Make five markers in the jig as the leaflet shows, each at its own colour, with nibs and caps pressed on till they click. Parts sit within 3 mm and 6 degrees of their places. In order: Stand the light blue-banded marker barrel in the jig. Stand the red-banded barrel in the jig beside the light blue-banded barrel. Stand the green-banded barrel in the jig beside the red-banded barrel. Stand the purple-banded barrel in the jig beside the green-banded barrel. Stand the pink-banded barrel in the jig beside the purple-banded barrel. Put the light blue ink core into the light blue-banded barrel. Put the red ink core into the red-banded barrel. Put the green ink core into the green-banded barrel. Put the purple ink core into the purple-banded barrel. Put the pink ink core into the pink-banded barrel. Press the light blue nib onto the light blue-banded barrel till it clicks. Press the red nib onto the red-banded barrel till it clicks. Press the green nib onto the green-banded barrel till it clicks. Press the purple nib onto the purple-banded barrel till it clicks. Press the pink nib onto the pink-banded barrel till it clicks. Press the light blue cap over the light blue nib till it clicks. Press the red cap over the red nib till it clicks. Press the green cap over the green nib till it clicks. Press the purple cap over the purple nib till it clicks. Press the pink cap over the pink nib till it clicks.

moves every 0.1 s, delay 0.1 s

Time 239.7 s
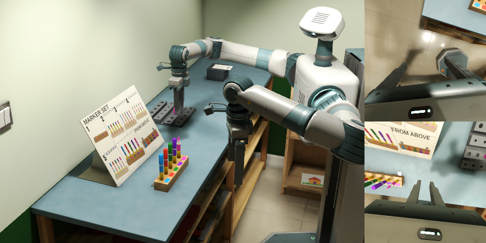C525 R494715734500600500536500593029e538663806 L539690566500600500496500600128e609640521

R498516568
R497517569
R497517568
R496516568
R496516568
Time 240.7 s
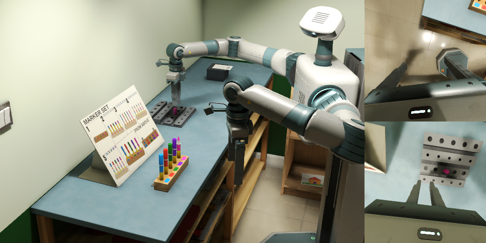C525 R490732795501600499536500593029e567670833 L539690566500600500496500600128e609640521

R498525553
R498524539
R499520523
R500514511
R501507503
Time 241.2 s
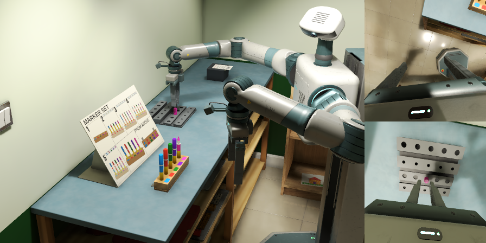C525 R489741814501600499536500593029e571672835 L539690566500600500496500600128e609640521

hold
hold
hold
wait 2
R500499499
hold
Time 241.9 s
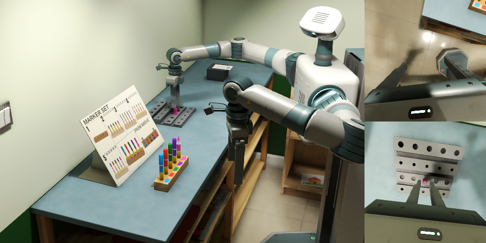C525 R489743814500600500536500593029e571672836 L539690566500600500496500600128e609640521

hold
R501499499
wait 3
R501505500
R501512500
R501518500
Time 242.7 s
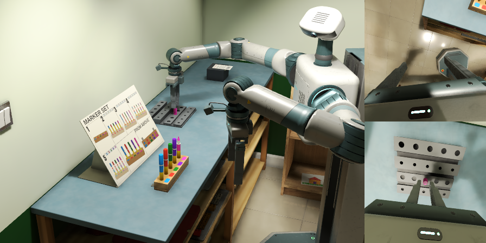C525 R488743814500600500536500593029e571673835 L539690566500600500496500600128e609640521

R501520500
R501517500
R501511500
R501506500
hold
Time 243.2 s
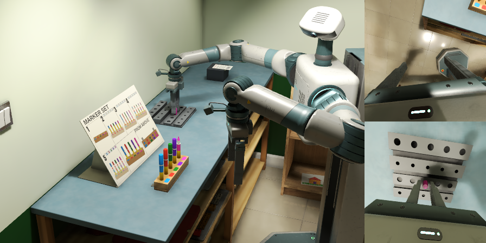C525 R488751814500600500536500593029e571675835 L539690566500600500496500600128e609640521

hold
R501499500500500501471
hold
hold
hold
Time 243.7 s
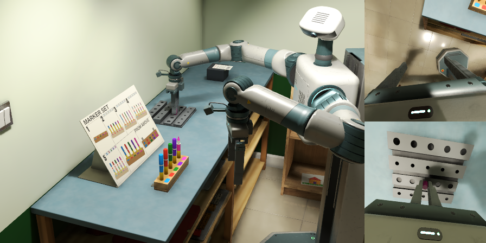C525 R488752814500600500536500593016e571675835 L539690566500600500496500600128e609640521

R501497500
R501490500
R501482497
R501473486
R502469472
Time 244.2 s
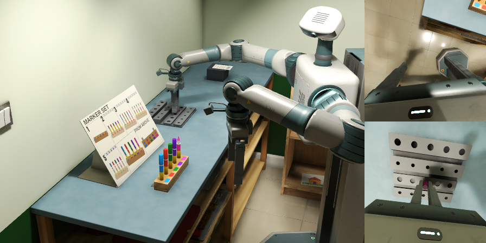C525 R488749814499600500536500593016e571675835 L539690566500600500496500600128e609640521

R503468455
R503471443
R503475436
R503478432e474493483
R504480432e471493480
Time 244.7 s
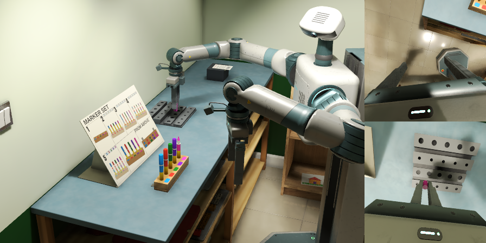C525 R489737795499600500536500593016e566672833 L539690566500600500496500600128e609640521

R504481431e469494477
R504482431e467495474
R504482431e465495470
R504482431e464494467
R504481431e463492464
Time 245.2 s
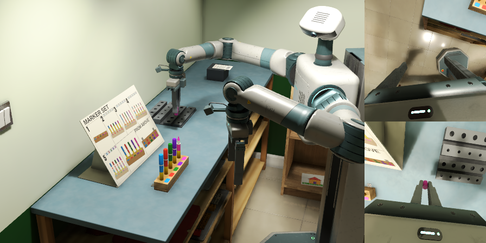C525 R491729765499600501536500593016e553669823 L539690566500600500496500600128e609640521

R504482431
R503482431
R504481431
R503482432
R504482432
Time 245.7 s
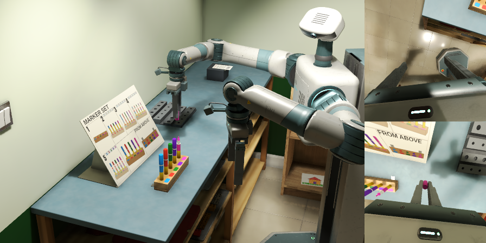C525 R492721735499600501536500593016e538665806 L539690566500600500496500600128e609640521

R504483432
R504485431
R503488432
R503494438
R503499448e485495455
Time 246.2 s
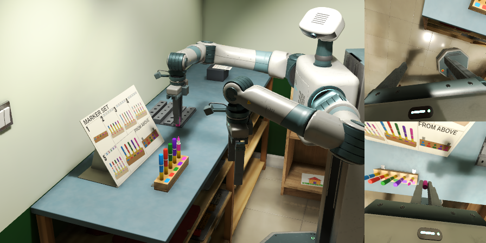C525 R493715705500600501536499593016e525661782 L539690566500600500496500600128e609640521

R503506466499500500500
R502510482
hold
R501504499
hold
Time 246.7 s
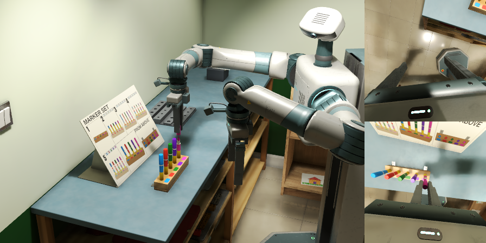C525 R494717690500600500536500593016e521661770 L539690566500600500496500600128e609640521

hold
hold
hold
hold
R501500503
hold
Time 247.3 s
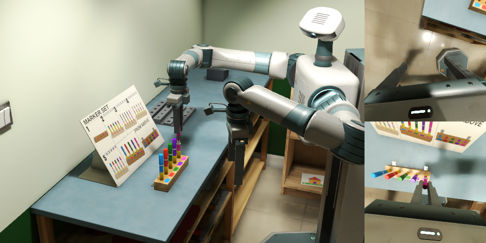C525 R494717690500600500536500593016e521661770 L539690566500600500496500600128e609640521

hold
hold
hold
R501505501
R501511501
R501517501
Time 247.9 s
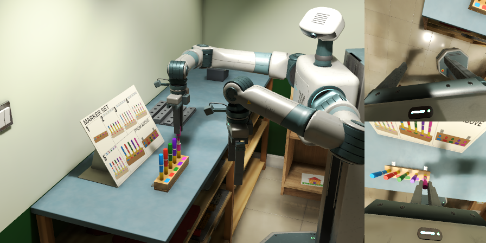C525 R494718690500600500536500593016e521662770 L539690566500600500496500600128e609640521

R501519501
R501518501
R501515501
R501512501
R501510501
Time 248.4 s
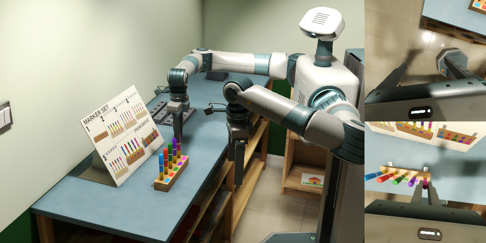C525 R494726690500600500536500593016e521666770 L539690566500600500496500600128e609640521

R502508502
R501510502
R501510502
R501508502
R501505502
R501500502
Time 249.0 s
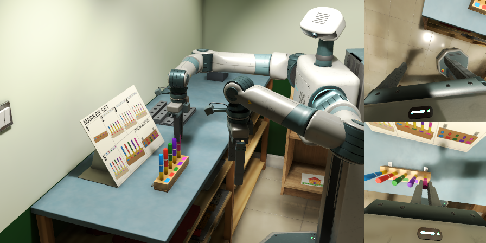C525 R494727690500600500536501593016e522667771 L539690566500600500496500600128e609640522

R501496502
R501492501
hold
R502493501
hold
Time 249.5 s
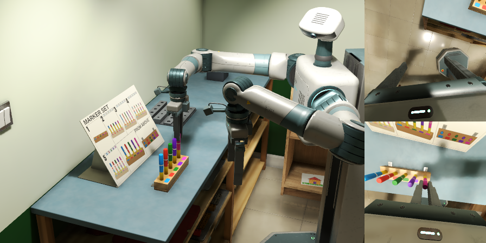C525 R494725690500600500536500593016e521666771 L539690566500600500496500600128e609640521

hold
hold
R501503501
R501506501
R501506501
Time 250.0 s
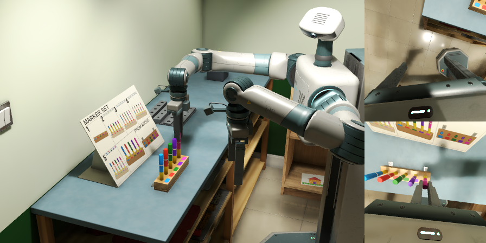C525 R494726690500600500536500593016e522666771 L539690566500600500496500600128e609640521

R501503501500500500513
hold
R501499501
hold
R501498501
R501492501
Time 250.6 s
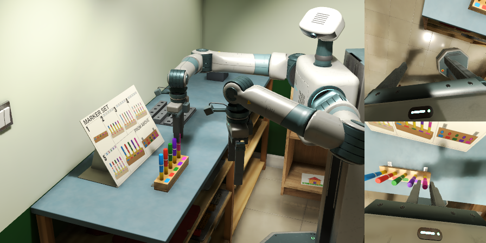C525 R494727690500600500536500593029e521667771 L539690566500600500496500600128e609640521

R501484501
R502469500
R504457499
R513451496
R523452493500500500531e501466494
